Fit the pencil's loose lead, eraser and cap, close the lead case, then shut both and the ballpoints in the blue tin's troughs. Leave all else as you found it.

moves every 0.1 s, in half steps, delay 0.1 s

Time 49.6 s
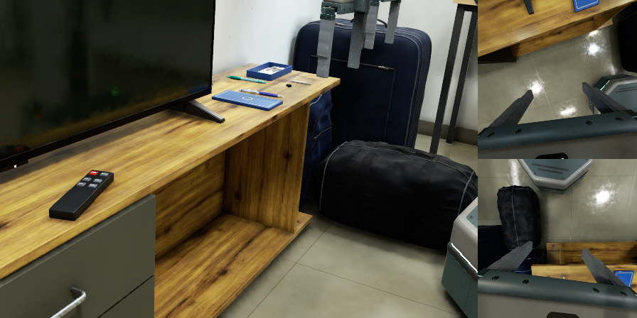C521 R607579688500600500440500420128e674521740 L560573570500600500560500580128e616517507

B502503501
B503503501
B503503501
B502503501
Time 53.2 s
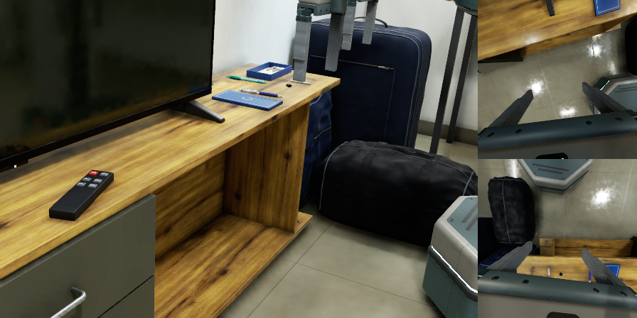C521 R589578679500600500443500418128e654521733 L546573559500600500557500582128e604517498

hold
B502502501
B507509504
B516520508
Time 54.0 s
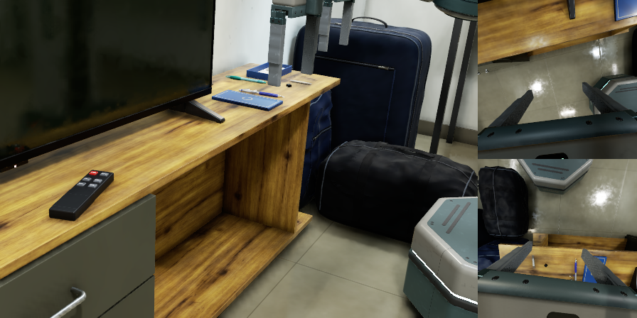C521 R568579667500600500447500415128e634521726 L530574546500600500553500585128e593517490

B534543518
B530538516
B524529513
B516519508
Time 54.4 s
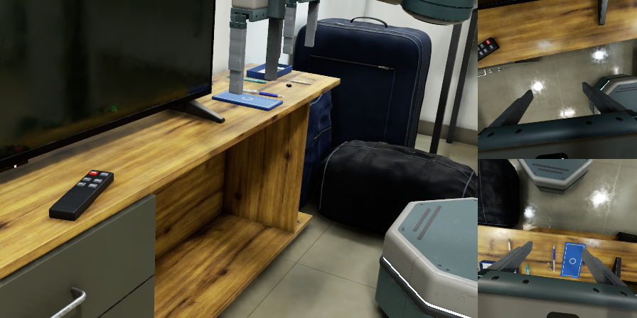C521 R544579652501600500451501413128e606521714 L512574529501600500549499587128e577517475

hold
hold
hold
hold
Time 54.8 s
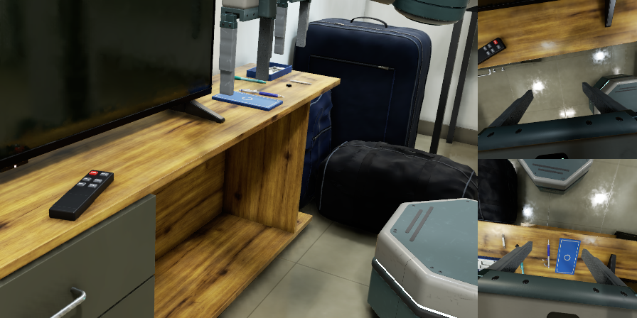C521 R540578650500600500452500412128e598521711 L510573527500600500548500588128e573517472

hold
hold
hold
hold
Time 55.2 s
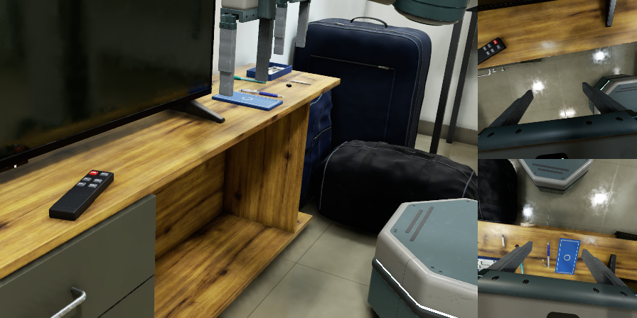C521 R540579650500600500452500412128e598521711 L509574526500600500548500588128e573517472

R506506528500490500460
R511516557500480500460
R518528595500468500460
R524536622500458500460
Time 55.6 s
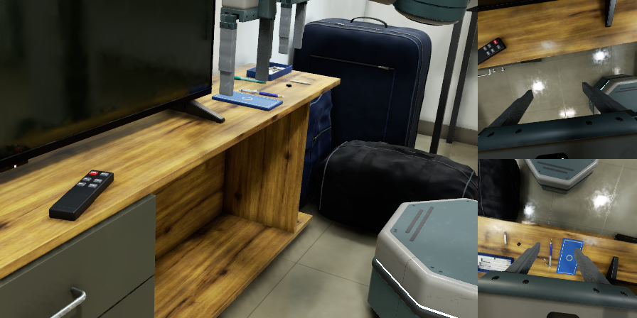C521 R541580655500600500458500409088e600521713 L509573526500600500548500588128e573517472

R528542640500452500460
R530544648500448500460e570520592 L502498500
R531546650502446500461e574516588
R531546650502446502500e575516582
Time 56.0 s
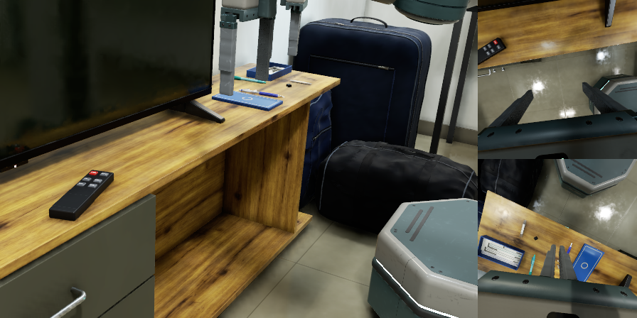C521 R545587678500600500484500401000e610525728 L509573527500600500548500588128e573517472

R531546650502448502500e575512576
R529546650502448500500
R529544650502448500500
R529546650502446500500
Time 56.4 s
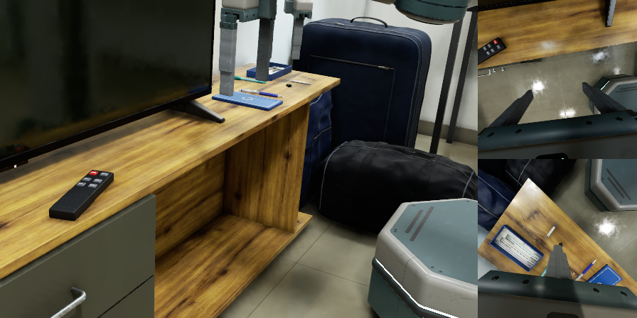C521 R549595702500600501514501401000e623527742 L509573526500600500548500588128e573517472

R530546646502450500500
R528548638502454500500
R523550610502468502500
R517550579500482502500
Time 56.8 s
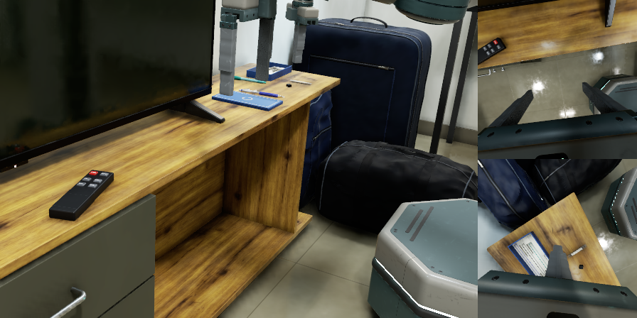C521 R553603726500600501541501409000e634530750 L509573527500600500548500588128e573517472

R510536545
hold
hold
R502500502
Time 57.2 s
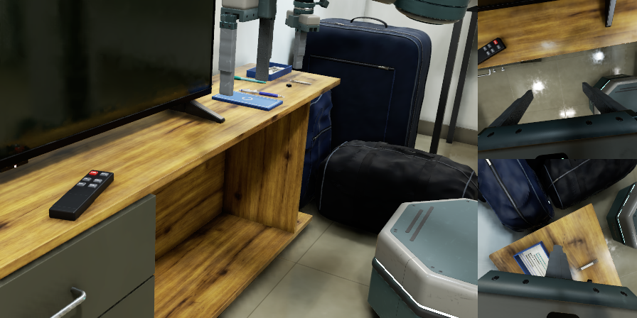C521 R555609734499600501546501411000e638533753 L509573526500600500548500588128e573517472

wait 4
R502496500
hold
hold
R502512498e494498497
R502526498502498500500e491508493
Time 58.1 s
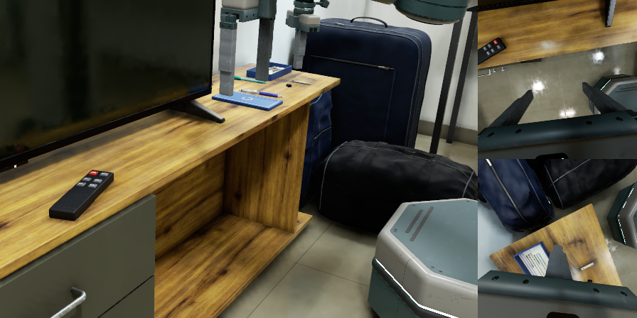C521 R555609734499600501546502411000e638533753 L509573526500600500548500588128e573517472

R502534496
R504530498
R502518498
hold
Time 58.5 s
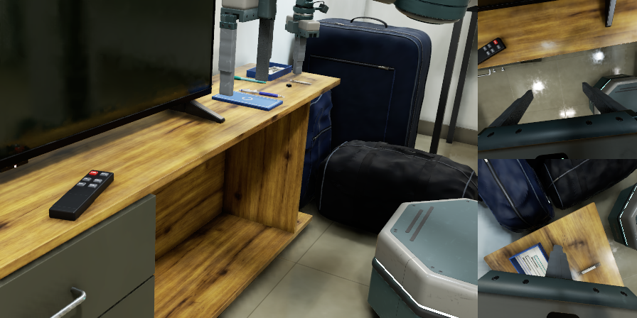C521 R555614733499600502547502412000e638535752 L509573526500600500548500588128e573517472

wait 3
R502500500
R502502500
hold
hold
R502500500
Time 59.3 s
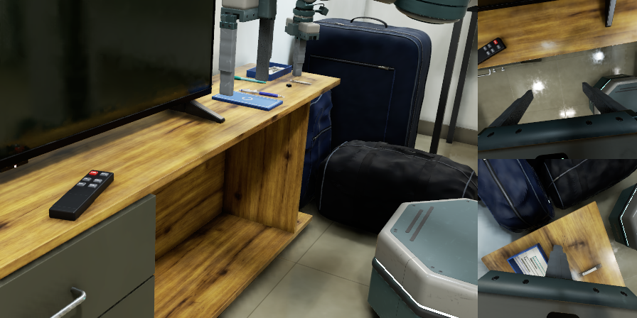C521 R555615733499600502547502412000e638535752 L509573526500600500548500588128e573517472

R502498500
hold
R504498498
R506498496500498500500
R505498494500496500500
R505498494500492500500
R503498494500490500500
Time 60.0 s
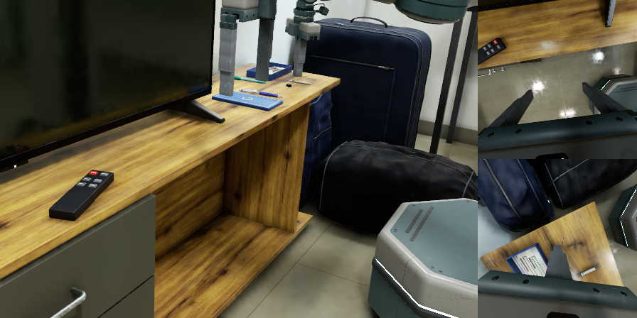C521 R556615732499600502548502412000e638535752 L509573526500600500548500588128e573517472

R505498494498488500500
R505498492498488500500
R505498492500486500500
R503498492500486500500
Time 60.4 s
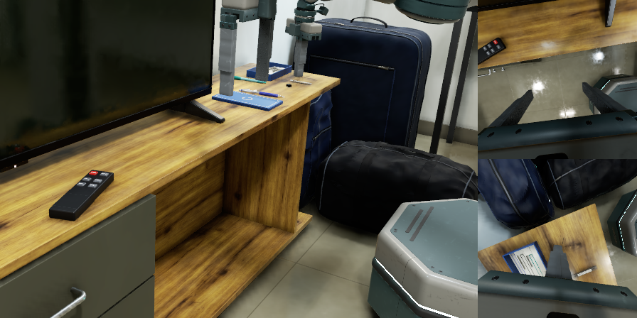C521 R556615731499600501554502416000e638535752 L509573526500600500548500588128e573517472

R503498494500488500500
R505498494500488500500
R505498494500488500500
R505500494500486500500
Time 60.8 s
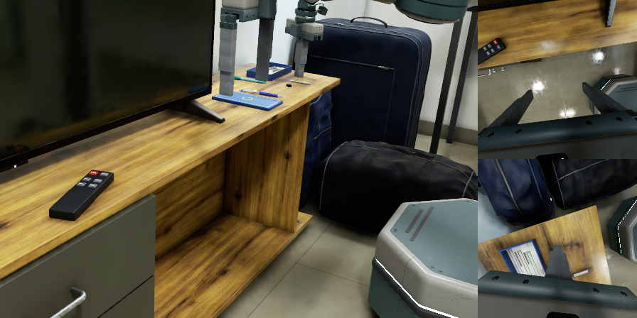C521 R557615730499600502560502420000e638535752 L509573526500600500548500588128e573517472

R505500494500488500500
R505500494500488500500
R507500493500488500500
R507500493500486500500
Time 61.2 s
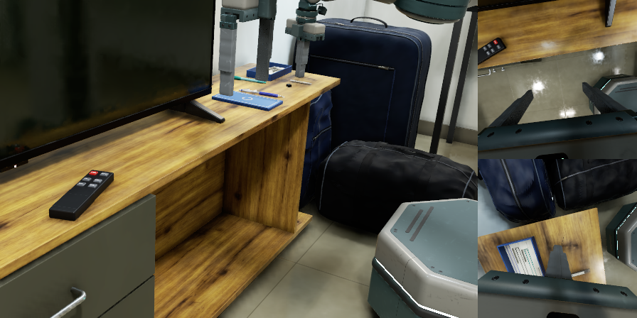C521 R557615729499600502565502424000e638535752 L509573526500600500548500588128e573517472

R507500493500486500500
R507500493500488500500
R507500493500488500500
R508500495500490500500
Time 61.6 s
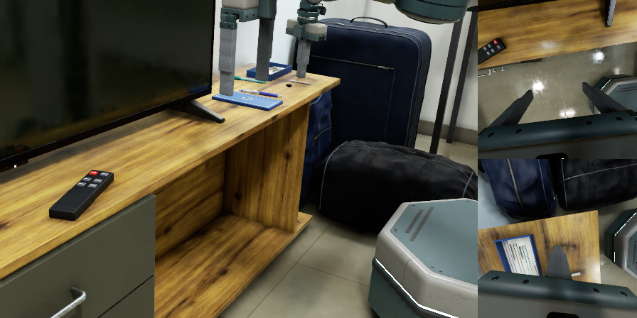C521 R558615727499600502571502429000e639535752 L509573526500600500548500588128e573517472

R508500495
hold
R508500495
R508500495
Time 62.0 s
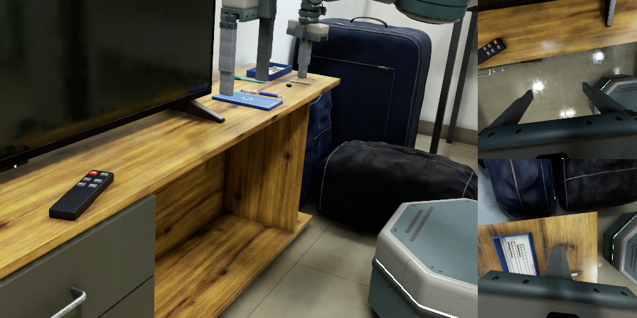C521 R559615727499600502573502432000e639535753 L509573526500600500548500588128e573517472

R508500495
R508500495
R506500496498496500500
R506500496498492500500
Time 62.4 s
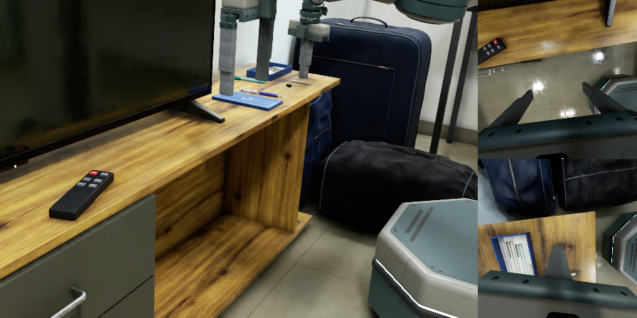C521 R560615726499600502573502432000e640535753 L509573526500600500548500588128e573517472

R507500493500490500500
R507498493500488500500
R507498493500486500500
R507498493500486500500
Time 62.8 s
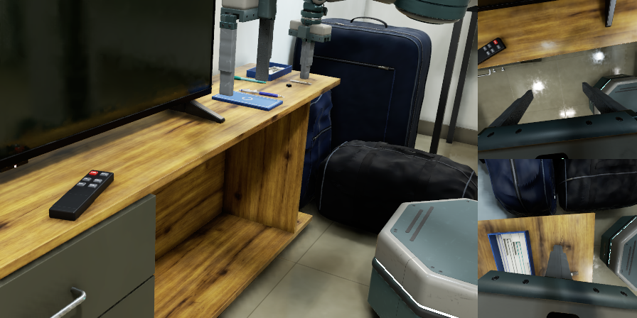C521 R561615725499600501577502437000e640535753 L509573526500600500548500588128e573517472

R508498495500486500500
R506498496500488500500
R506498496500488500500e498494500
R508498495500488500500
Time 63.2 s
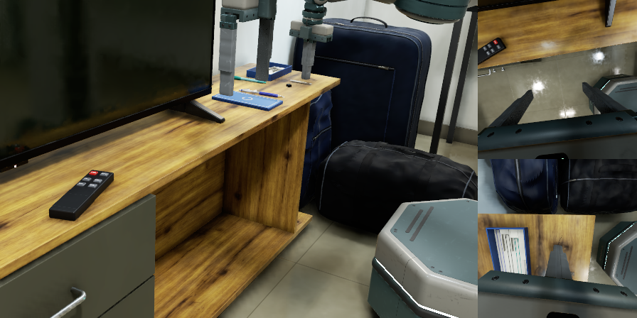C521 R561615724499600501582502443000e641535754 L509573526500600500548500588128e573517472

R508498495500486500500
R508498495500486500500
R508498495500486500500
R508498495500486500500
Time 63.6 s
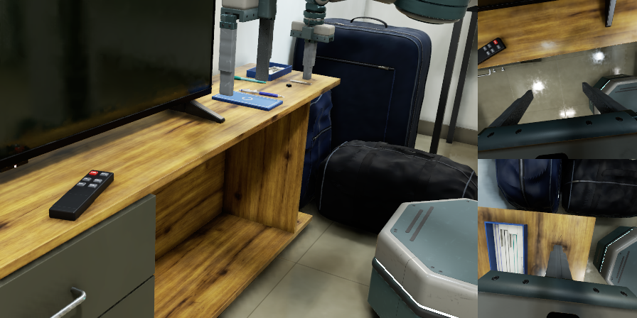C521 R562615723499600501586502449000e641534754 L509573526500600500548500588128e573517472

R508498495500486500500
R508498495500488500500
R508498495500488500500
R510498495498488500500
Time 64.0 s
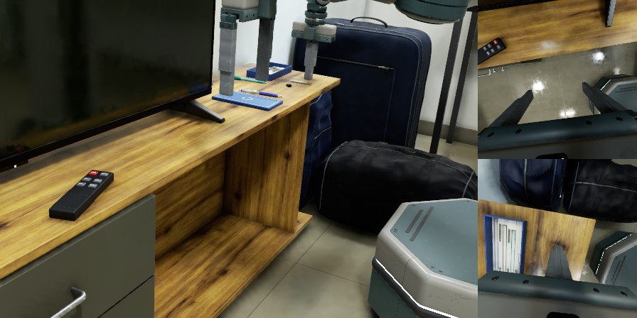C521 R563615722499600501590502456000e642534754 L509573526500600500548500588128e573517472

R510498497498486500500
R510500497500486500500
R508500497500486500500
R508500495500488500500
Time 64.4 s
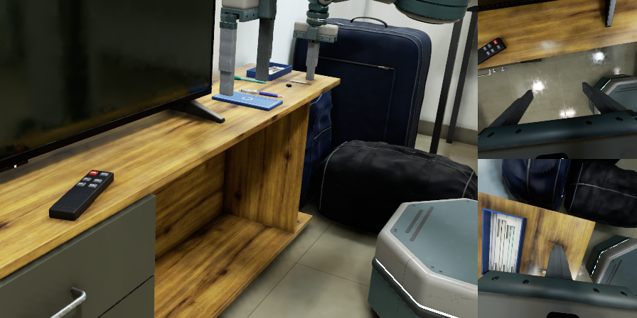C521 R565615722499600501593501463000e643534755 L509573526500600500548500588128e573517472

R508498497500488500500
R510498497500488500500
hold
hold
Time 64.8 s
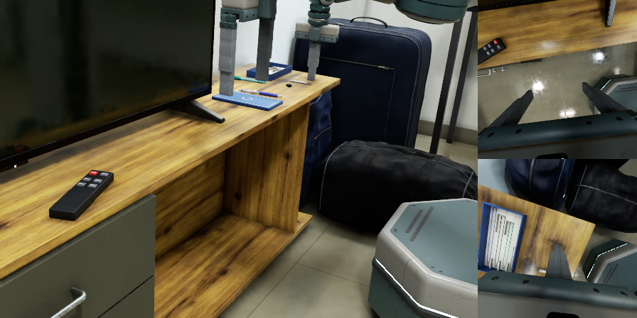C521 R566615721499600501595501470000e643534755 L509573526500600500548500588128e573517472

hold
hold
R503476508500510502500
R502458520500524502500
R504458542500552502500
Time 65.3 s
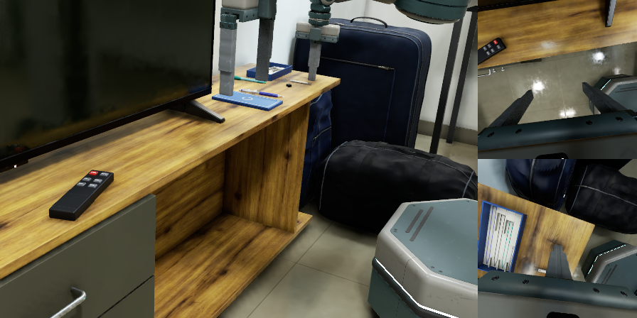C521 R566614721499600501595501470000e644534755 L509573526500600500548500588128e573517472

R505476560498574500500e519488512
R505492564498578500500
R505498554498568500500
R503498534500544500500
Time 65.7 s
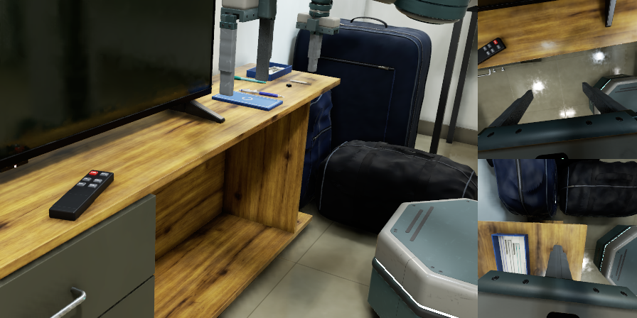C521 R566609729499600501579502439000e647531758 L509573526500600500548500588128e573517472

hold
hold
hold
hold
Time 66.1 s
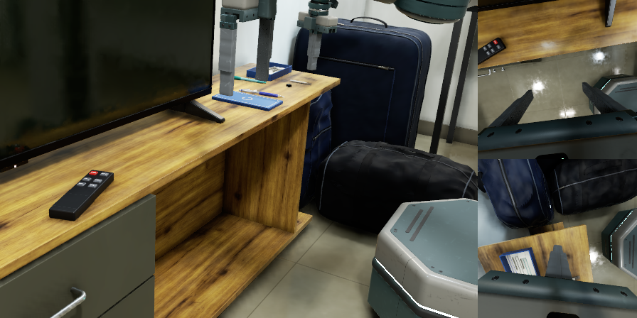C521 R566609733499600501566502425000e648532758 L509573526500600500548500588128e573517472

R504516500
R504532500
R504538500
R502532502
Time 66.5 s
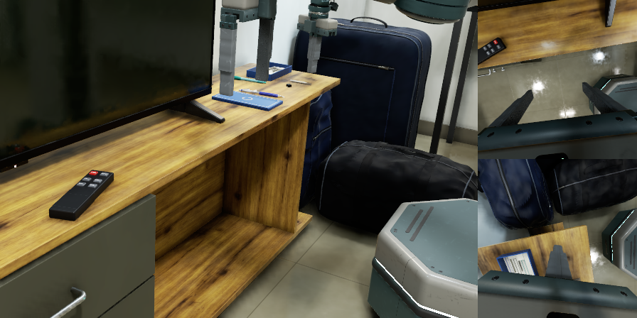C521 R567612733499600501566501425000e648533758 L509573526500600500548500588128e573517472

R502520502
hold
hold
hold
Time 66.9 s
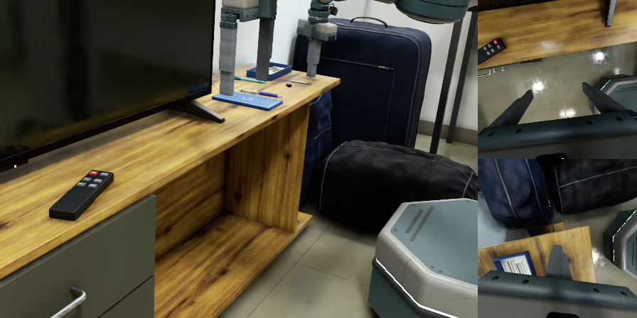C521 R567615733499600501566502425000e648535758 L509573526500600500548500588128e573517472

R504506500
R504506498
R506506498
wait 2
R506508496
R508508495
hold
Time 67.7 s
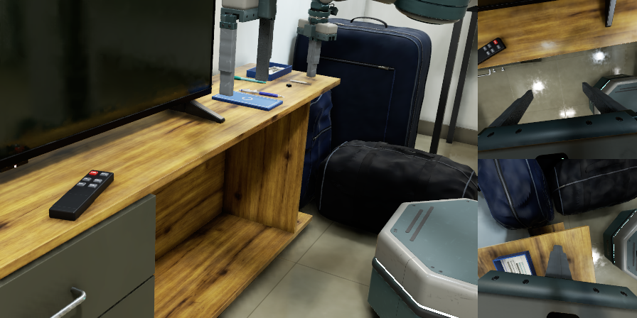C521 R567615733498600502566502425000e648535758 L509573526500600500548500588128e573517472

R507508493
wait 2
R509508493
hold
R509508491
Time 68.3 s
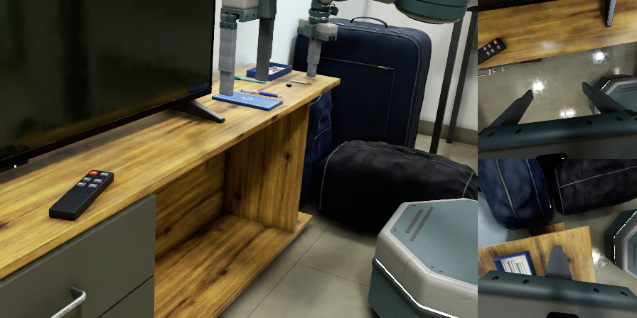C521 R567615733498600502566503425000e648535758 L509573527500600500548500588128e573517472

R509508491
hold
hold
hold
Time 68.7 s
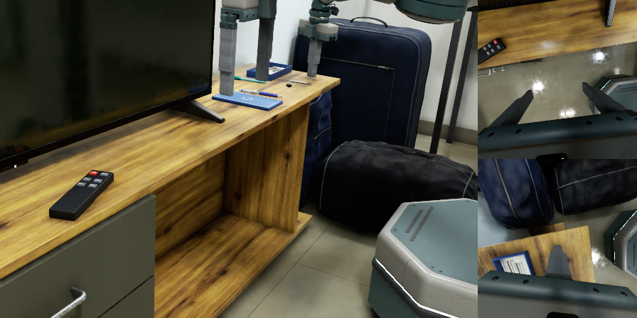C521 R567615733498600502566503425000e649535758 L509573526500600500548500588128e573517472

hold
R508506495
R506504498
R504500500
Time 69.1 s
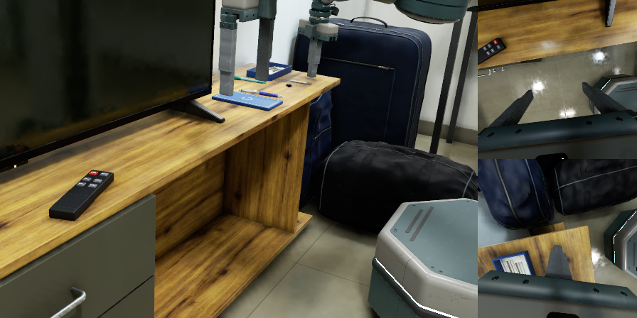C521 R567615733498600502566503425000e649535758 L509573526500600500548500588128e573517472

R502496502
R498490504
R497482506
R497472506
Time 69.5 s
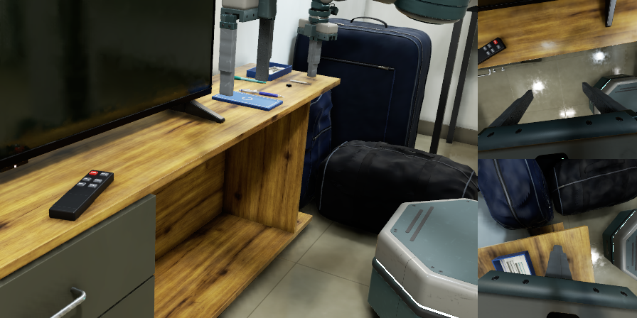C521 R567614733499600501566502425000e648535758 L509573526500600500548500588128e573517472

R498466504
R500472502
hold
hold
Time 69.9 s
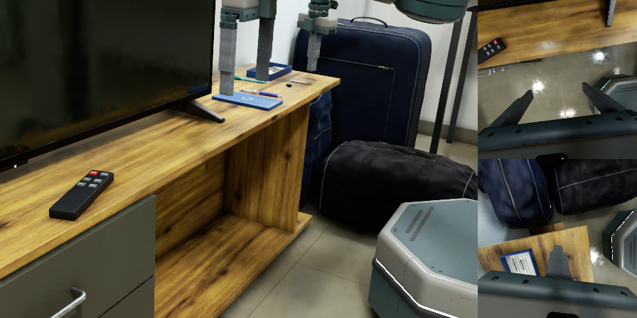C521 R567610734499600501566502425000e648532758 L509573526500600500548500588128e573517472

hold
hold
R504516500500502500500
R506530499500504500500e498512496
R506538498500506500500e498514496
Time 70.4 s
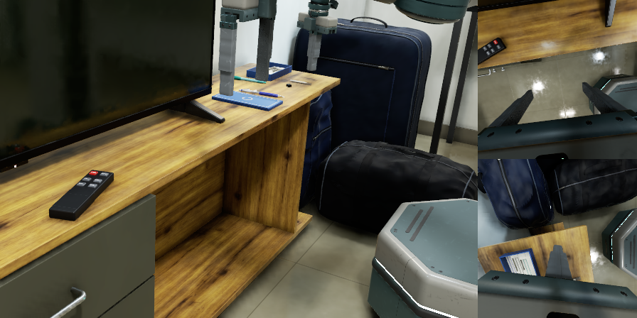C521 R567611734499600501566502425000e648532758 L509573526500600500548500588128e573517472

R504532500
R504520500
hold
hold
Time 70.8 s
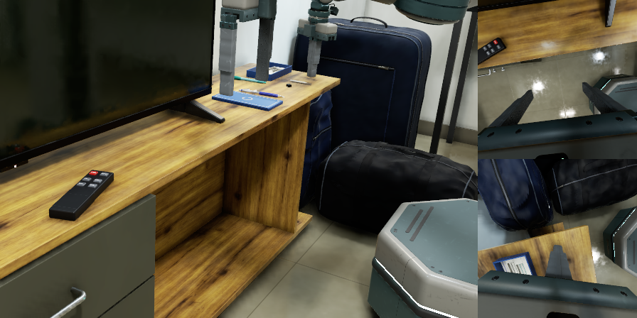C521 R567615734499600501564502423000e648534758 L509573526500600500548500588128e573517472

hold
R504508498
R506508498
hold
R508508495
hold
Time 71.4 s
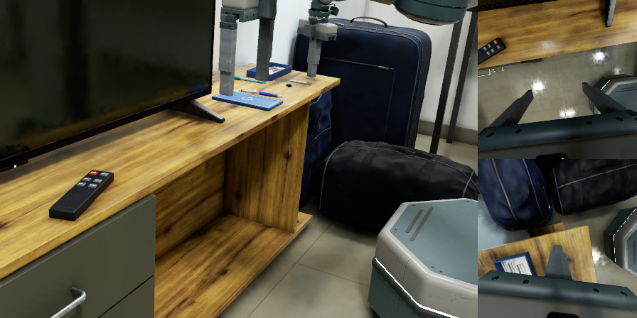C521 R567615734499600502564502423000e648534758 L509573526500600500548500588128e573517472

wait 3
R507508493
hold
R509508493
hold
hold
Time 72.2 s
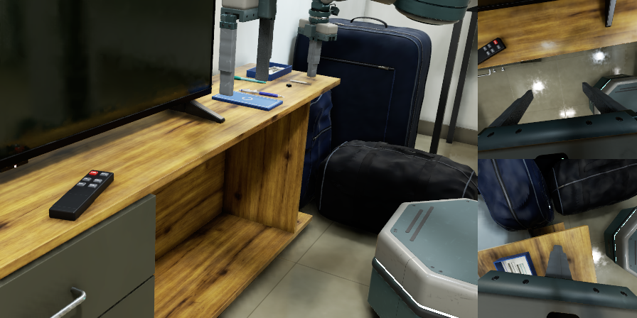C521 R567615734498600502564503423000e648534758 L509573527500600500548500588128e573517472

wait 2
R509508493
hold
R509508491
hold
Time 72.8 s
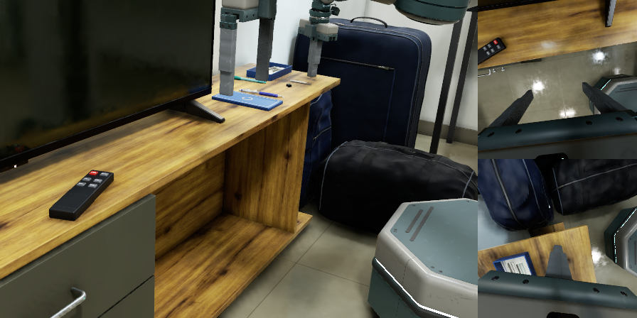C521 R567615733498600502564503423000e649534758 L509573526500600500548500588128e573517472

hold
hold
R509508493
hold
R509508491
